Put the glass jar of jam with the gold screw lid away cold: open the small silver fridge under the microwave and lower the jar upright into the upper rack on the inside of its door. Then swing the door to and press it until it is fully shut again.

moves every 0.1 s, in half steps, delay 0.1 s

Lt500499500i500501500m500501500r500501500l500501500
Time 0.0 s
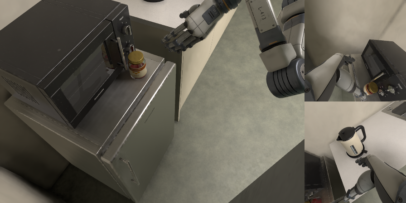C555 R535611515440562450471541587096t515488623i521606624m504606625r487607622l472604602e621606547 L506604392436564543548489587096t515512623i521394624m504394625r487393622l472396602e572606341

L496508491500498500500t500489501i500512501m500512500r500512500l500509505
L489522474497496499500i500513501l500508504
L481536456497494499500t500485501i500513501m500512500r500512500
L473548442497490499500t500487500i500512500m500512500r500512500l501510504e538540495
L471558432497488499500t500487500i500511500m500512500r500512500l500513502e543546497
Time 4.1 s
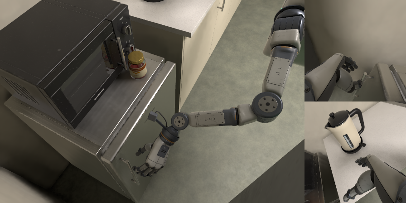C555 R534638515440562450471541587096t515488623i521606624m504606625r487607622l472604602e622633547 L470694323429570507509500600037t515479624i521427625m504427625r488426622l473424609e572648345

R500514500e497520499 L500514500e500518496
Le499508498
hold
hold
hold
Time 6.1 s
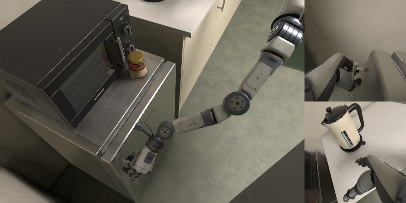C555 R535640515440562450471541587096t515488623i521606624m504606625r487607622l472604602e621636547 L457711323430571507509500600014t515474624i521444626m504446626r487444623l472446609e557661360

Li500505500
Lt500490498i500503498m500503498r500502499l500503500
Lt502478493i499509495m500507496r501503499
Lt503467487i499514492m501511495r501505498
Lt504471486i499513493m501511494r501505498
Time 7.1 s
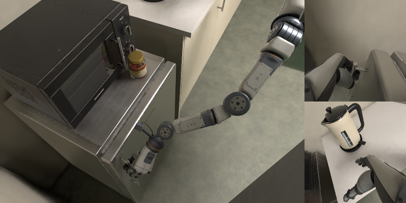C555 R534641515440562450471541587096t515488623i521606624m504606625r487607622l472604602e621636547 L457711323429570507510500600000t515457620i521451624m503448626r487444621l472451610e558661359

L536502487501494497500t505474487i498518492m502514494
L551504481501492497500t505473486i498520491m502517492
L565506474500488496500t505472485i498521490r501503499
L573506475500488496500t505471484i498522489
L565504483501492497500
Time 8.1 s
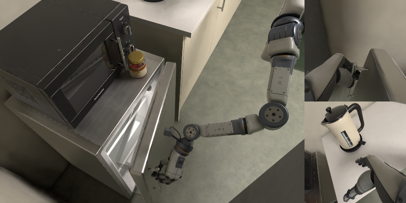C555 R535640515440562450471541587096t515488623i521606624m504606625r487607622l472604602e621636547 L490710315430571494492500600000t515457621i521452625m505451627r488446620l472451610e586656342

L606506497501484502500
L606506503503484501500
L604506507503484501500
L602506512501484502500
L605504518500482500500
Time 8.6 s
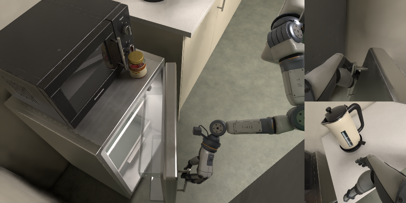C555 R535640515440562450471541587096t515488623i521606624m504606625r487607622l472604602e621636547 L518710314431571483477500597000t515457621i521452625m505452627r488446620l472451610e610660344

L600504522502482499500
L595504525503482501500
L582504526501482502500
L568504524501484502500
L550504520501488502500
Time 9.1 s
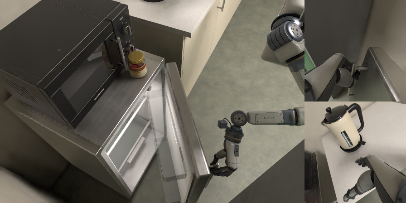C555 R535640515440562450471541587096t515488623i521606624m504606625r487607622l472604602e621636547 L542710319435571472461501592000t515457621i521452625m505452627r488446620l472451610e628662352

L537504515503490501500
L519504511
hold
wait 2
L499502503t503483493i498512495m499507496r500501500
L500500504t500498500i500501500m500501500r500501500e504508509
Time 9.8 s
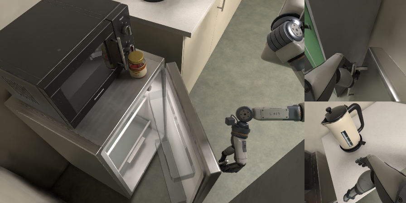C555 R535640515439562450471541587096t515488623i521606624m504606625r487607622l472604602e621636547 L547710320437571470457500590000t515457621i521452625m505452626r488446620l472451610e632662354

L503498505t500502500i501499500m500498500r500498500l500498500e510512515
L507494510t501503499i503497500m502496499r500496500l500496500e514512520
L514486511t501509500i501489499m501488498r500495500l500490500e521510525
L521476512t501522502i501480501m501473499r500482500l500476500e527510531
L528466515504494494500t500533503i500469501m500465497r501468500l500474501e523514533
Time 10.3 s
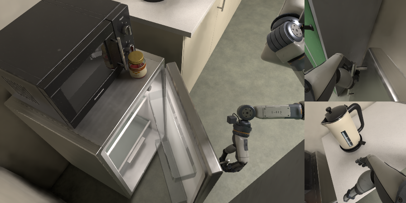C555 R534640515440562450471541587096t515488623i521606624m504606625r487607622l472604602e621636547 L549708322436571470457500590006t515464622i521444625m506442626r487440620l472444610e637665360

L529462517512488488500t500540502i500462500m499462497r501461501l498465497e505510515
L516466510526482476500t500530500i499471499m498476499r501474502l500474495e468520489
L502470504540482469500t501516499i500483499m498485500r500486500l501483495e431528469
L488450504551502477500i500493500m499495501l502493497
L482422504552524492500i500496500l501497499
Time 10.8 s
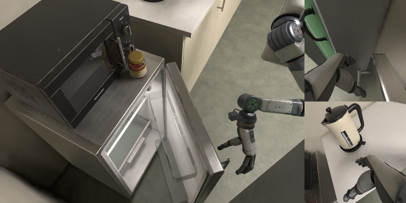C555 R534640515440562450471541587096t515488623i521606624m504606625r487607622l472604602e621636547 L554699325454587483446488583094t515508624i521401626m504399625r488399622l472403606e628669357

L475402508540544509500l500497499
L468402511524556522500l500497499
L467412519511562528500
L466430526502562530500
L464444531494564534500
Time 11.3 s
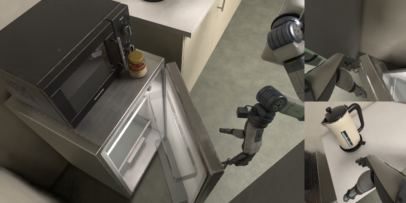C555 R535640515439562450471541587096t515488623i521606624m504606625r487607622l472604602e621636547 L547675331447580528491462592095t515508624i521398626m504398625r488398622l472399604e625666353

L464458536491562536500
L464470540486560536500
L461476544485560537500
L460482546482558536500
L460488549478556537500
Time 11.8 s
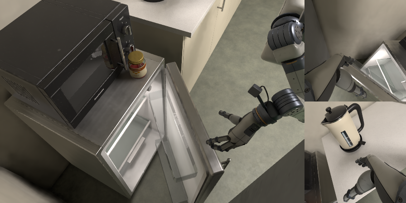C555 R535640515440562450471541587096t515488623i521606624m504606625r487607622l472604602e621636547 L537665342447567552554479582095t515508624i521398626m504398625r488398622l472398604e623674358

L455490553477556538500e483524515
L455492553477554538500e478518509
L452494557475552539500
L449496559473550540500
L450496561470550539500
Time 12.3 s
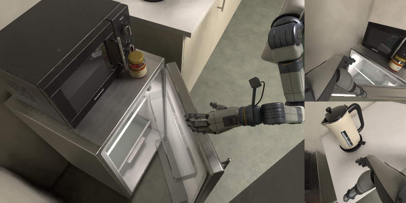C555 R535640515440562450471541587096t515488623i521606624m504606625r487607622l472604602e621636547 L524662358454562563588521543095t515508624i521398626m504398625r488398622l472398604e614680362

L449496563470550539500
L447496564470548539500
L446496567469548540500
L446494567467548541500
L448494566467546541500
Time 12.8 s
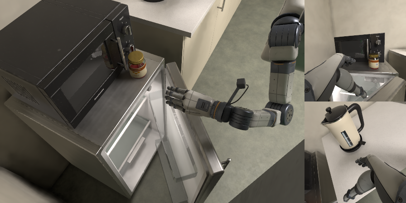C555 R534640515439562450471541587096t515488623i521606624m504606625r487607622l472604602e621636547 L510661376461565566581558490095t515508624i521398626m504398625r488398622l472398604e596682361

L448492566465546542500
L450492565465544542500
L451490564462544541500
L454488561462544541500
L458486559462542541500
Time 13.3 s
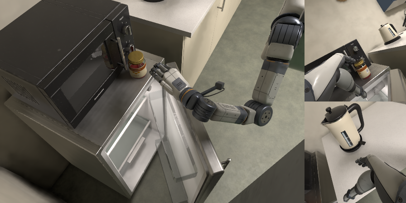C555 R535640515439562450471541587096t515488623i521606624m504606625r487607622l472604602e621636547 L496659394463571559538570440095t515508624i521398626m504398625r488398622l472398604e574674360

L460486555462540541500
L464484553460542542500
L468486547460540540500
L472488543460540540500
L474490537458540541500
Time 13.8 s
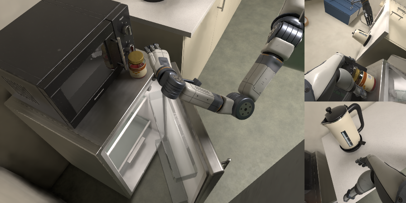C555 R535640515439562450471541587096t515488623i521606624m504606625r487607622l472604602e621636547 L486655408456576547485546412095t515508624i521398626m504398625r488398622l472398604e555659361

L476494532460538540500
L478498527462536536500
L483500520469532528500
L487502513477522520500
L493502508487512511500
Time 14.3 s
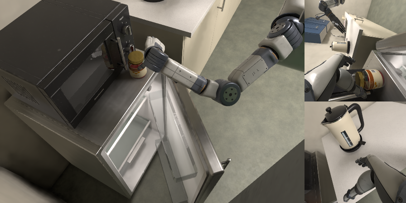C555 R534640515439562450471541587096t515488623i521606624m504606625r487607622l472604602e621636547 L480654415446575538447504415095t515508624i521398626m504398625r488398622l472398604e545650367

hold
L500500500500500500500
hold
L498500501t500495500i500502500m500505500r500504500l500501501
L487510509
L473520518t500495500m500505500r500504500l500502501
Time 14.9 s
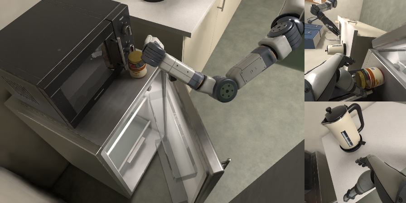C555 R535640515439562450471541587096t515488623i521606624m504606625r487607622l472604602e621636547 L478655416445575537444500417087t515504625i521403627m504402625r488401622l472399604e543649369

L462524523t500496500i500498499m500505500r500504500l500504502
L460526527t500495500m500505500r500504500l500505502
L467522523t500495500i500496498m500505500r500504500l500505502
L477516516t500495500i500491498m500505500r500505500l500505502
L487508506t499495500m500505500l499506501
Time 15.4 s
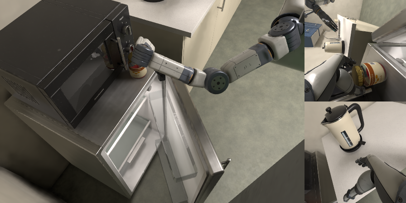C555 R534640515440562450471541587096t515488623i521606624m504606625r487607622l472604602e621636547 L469661422445575537444500417076t516498624i521404627m504409625r488407622l473409609e539648377

L496502502t499495500m500505500r500505500l499505501
Lt500496500m500505500r500505500l500503500
Lt500496500m500505500r500505500l500499499
Lt500496500m500505500r500505500l499497498
Lt500496500m500505500r500505500l499496498
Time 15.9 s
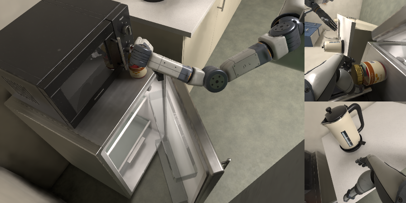C555 R534640515440562450471541587096t515488623i521606624m504606625r487607622l472604602e621636547 L469661422445575537444500417070t515492624i521398625m504416625r488414622l474418611e538648378

Lt500495500i500501501m500501500r500497500l499492498
Lt501479498i500510502m500505499
Lt503464493i500518503m500509498
Lt503461491i500519503m500512498
Li500515501m500521496r500502500l500501500
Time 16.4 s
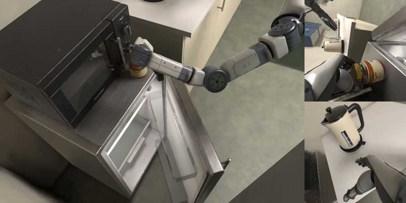C555 R534640515440562450471541587096t515488623i521606624m504606625r487607622l472604602e621636547 L469661422445575537444500417058t516483624i521409628m504411626r488411622l473410609e538648378

Lt502468491i500515500m501525495r500504500l500503500
Li500516500m501526495l500503500
Lt502467490i500514500m501525495
L502498499t501466490
L506492495500496500500
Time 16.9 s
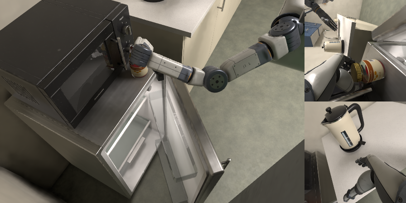C555 R535640515440562450471541587096t515488623i521606624m504606625r487607622l472604602e621636547 L469661422445575537444500417056t516484624i521412628m504413626r488415622l473414609e538648378

L513482487500490500500
L525478474501482502500
L537476462503472501500
L543474443502462499500
L545472429500456500500e567508423
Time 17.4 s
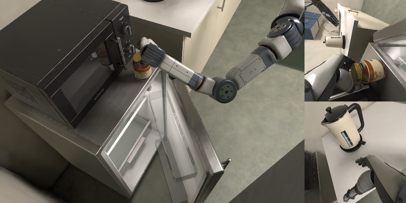C555 R534640515440562450471541587096t515488623i521606624m504606625r487607622l472604602e621636547 L476657412438574524464500407056t517484625i521412628m504413626r488415622l473413609e548652364

L540480422500454500500e563518442
L534494421500454500500e559532462
L531514422500454500500t499465490i499512500m501523495e557546481
L531532422500452500500e557558494
L529548423499450498500
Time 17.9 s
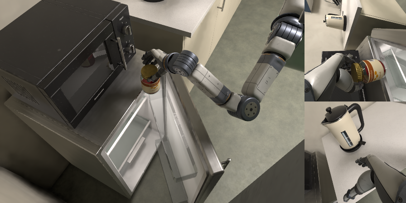C555 R534640515440562450471541587096t515488623i521606624m504606625r487607622l472604602e621636547 L485658390433574495507500400056t516484625i521412628m504413626r488415622l473413609e565662354

L527556429499452498500
L525562434500450500500
L523564442500450500500
L520562450499452498500
L518558455499452498500
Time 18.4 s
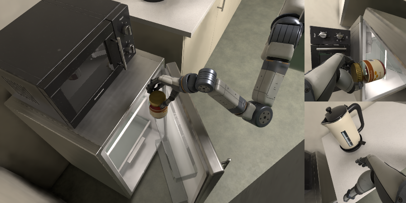C555 R534640515440562450471541587096t515488623i521606624m504606625r487607622l472604602e621636547 L492674372443574466551500414056t516484625i521412628m504413626r488415622l473413609e581677358

L516550461500452500500
L512542465498454501500e526532534
L509532469498454501500t498465490
L506524471500452500500
L506516471500452500500
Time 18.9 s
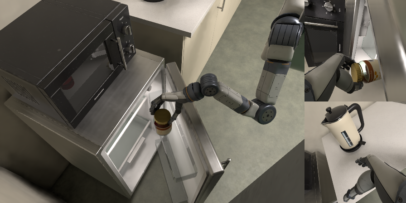C555 R534640515440562450471541587096t515488623i521606624m504606625r487607622l472604602e621636547 L496686361463574444584501446056t515484625i521412628m504413626r488415622l473413609e587685367

L504508471498452501500
L503502474497452499500
L501500475499452498500
L501498475500452500500
L504496476498452501500
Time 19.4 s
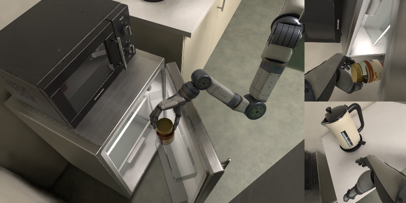C555 R534640515440562450471541587096t515488623i521606624m504606625r487607622l472604602e621636547 L497687353492575434599500488056t515484624i521412628m504413626r488415622l473413609e580687374

L504496476498452501500
L505496478500454500500
L506496477500452500500
L508494476497452499500
L508494476497452499500
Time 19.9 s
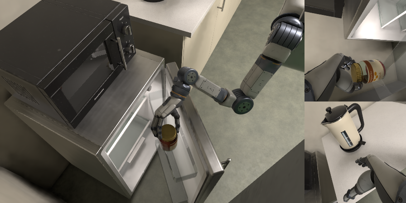C555 R534640515440562450471541587096t515488623i521606624m504606625r487607622l472604602e621636547 L500687347522574437594500533056t514484624i521412628m504413626r488415622l473413609e569685379

L508492476500452500500
L511490477500454500500
L512488474498452501500
L512486474498454501500e457476521
L511486477500458500500e457478535
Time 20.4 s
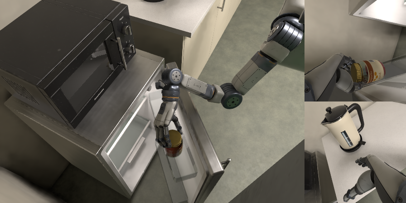C555 R534640515440562450471541587096t515488623i521606624m504606625r487607622l472604602e621636547 L504685340548574453570500572056t514484624i521412628m504413626r488415622l473413609e557679383

L510488484500466500500e464480531
L507490488500474500500e473482522
L504492494500486500500e485490514
Le496496504
hold
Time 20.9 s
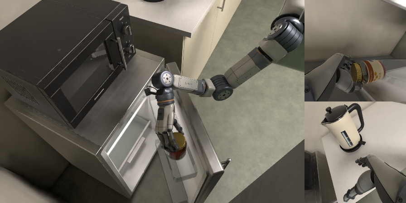C555 R534640515440562450471541587096t515488623i521606624m504606625r487607622l472604602e621636547 L506683338556575464554500584056t514484624i521412628m504413626r488415622l473413609e551675389

hold
L503500501498492501500e495498512
L504502500498484501500e485492523
L508504503500474500500e479484526
L510506502500468500500e476476523
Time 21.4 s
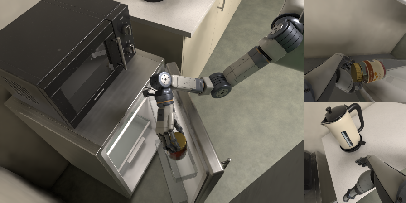C555 R534641515440562450471541587096t515488623i521606624m504606625r487607622l472604602e621636547 L507684338560575471543500590056t514484624i521412628m504413626r488415622l473413609e548673392

L513510503500466500500t501465490e476474519
L510518502498466501500e479476517
L507540501498478501500e487488520
L503560501500490500500e500502518
L501564502
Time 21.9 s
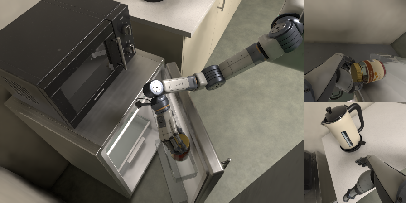C555 R534640515440562450471541587096t515488623i521606624m504606625r487607622l472604602e621636547 L510694339565575486521500598056t515484624i521412628m504413626r488415622l473413609e545669397

L500560500
L500550500
L499544503
L498536501
L500530500501500502500
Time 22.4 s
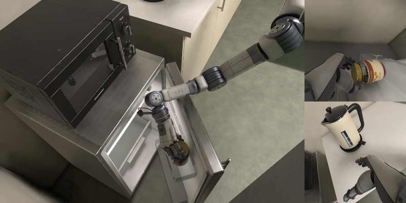C555 R534640515440562450471541587096t515488623i521606624m504606625r487607622l472604602e621636547 L510708340565574486521500598056t515484624i521412628m504413626r488415622l473413609e546672397

L500520500
L500514500
L500506500
hold
hold
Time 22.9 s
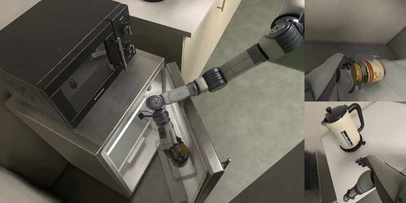C555 R534640515440562450471541587096t515488623i521606624m504606625r487607622l472604602e621636547 L510711339565575486521500598056t515484624i521412628m504413626r488415622l473413609e547672396

hold
hold
L500498500
L500502500
L500504500
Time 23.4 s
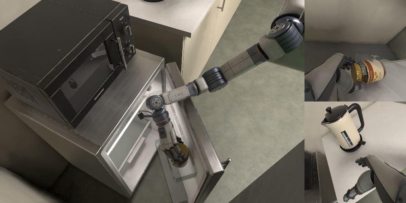C555 R534640515440562450471541587096t515488623i521606624m504606625r487607622l472604602e621636547 L510712339565575486521500598056t515484624i521412628m504413626r488415622l473413609e547672396

L500504500
L500498500
hold
L500498500
hold
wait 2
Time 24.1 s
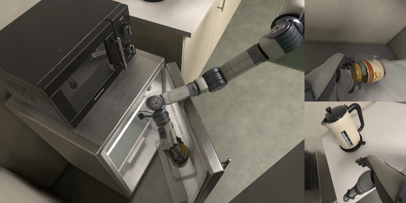C555 R534640515440562450471541587096t515488623i521606624m504606625r487607622l472604602e621636547 L510712339565575486521500598057t515484625i521412627m504413626r488415622l473413609e547672396

Lt500482497i500506500m501512498
L499496498t499500500i500501500m500501500
L498494496t500502500i500498501m500498500r500498500l500498500
L498490496t500503500i500496501m500496500r500495500l500496500
L500480496t500514499i500492499m500490500r500489500l500492498
L500470496t500522498i500490497m500488499r500489500l500491496
L498454496496494506500t500517499i500488497m500494499
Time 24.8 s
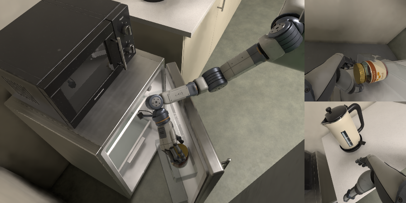C555 R534640515439562450471541587096t515488623i521606624m504606625r487607622l472604602e621636547 L510708338565575486521500598079t515498624i521405627m504403626r488405622l472406607e546671396

L499436498492486515500t500507500i500490497
L507416501489478523500t500499501i500492498m500502500
L516406501487472529500i500498499e486486527
L530412503486470531500t500498500i500502500e485484543
L545428505486468531500i500506501e494492546
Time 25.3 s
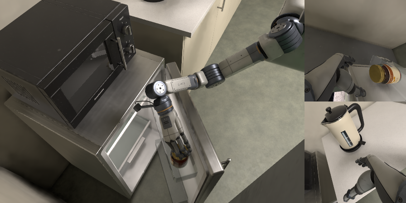C555 R534640515440562450471541587096t515488623i521606624m504606625r487607622l472604602e621636547 L512686339549587490498512599090t515504624i521397625m504402625r488403622l473405607e544669401

L559446507486468531500e503506538
L566462507486468531500i500503500
L569476508486466531500
L571486507486468529500
L573494508486468529500
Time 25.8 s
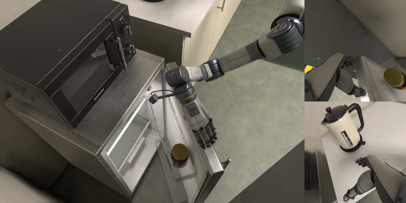C555 R534640515440562450471541587096t515488623i521606624m504606625r487607622l472604602e621636547 L529677340523597489464519591086t515504624i521403625m504402625r488403622l473405607e548673410

L573500508486468531500
L572506509486468531500
L572514509486468531500
L562526507486468529500
L553540507486468531500
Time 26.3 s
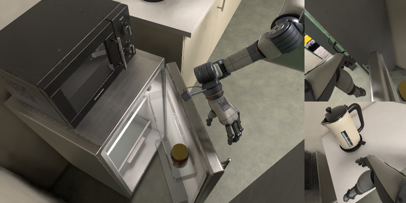C555 R535640515440562450471541587096t515488623i521606624m504606625r487607622l472604602e621636547 L548680342498598479433515573086t515504624i521403625m504402625r488403622l473405607e557681416

L540558505486468531500e566538516
L526568503488468530500e579544501
L514566502491474527500e571534499
L505556502493480521500e555524502
L503534501496488511500e530512501
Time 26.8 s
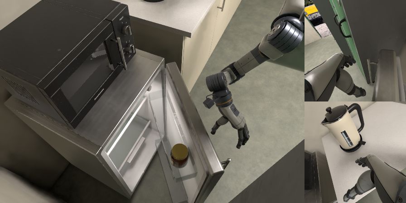C555 R535640515440562450471541587096t515488623i521606624m504606625r487607622l472604602e621636547 L554696343480592466415501552086t515504624i521403625m504402625r488403622l473405607e575690418

L500510500499496503500e506502499
hold
hold
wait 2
L487500495500502500500e501504484
L472500489498504501500e504508467
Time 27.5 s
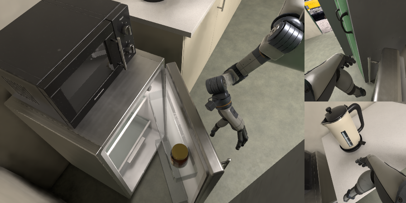C555 R535640515439562450471541587096t515488623i521606624m504606625r487607622l472604602e621636547 L553698342480591465414500551086t515504624i521403625m504402625r488403622l473405607e576691417

L459500485497510504500e500508460
L447500484497516504500e491502469
L433500482494524505500t503503500e488498481
L424502482492530506500t504505500e492498484
L420500484491534509500t504506500e500502478
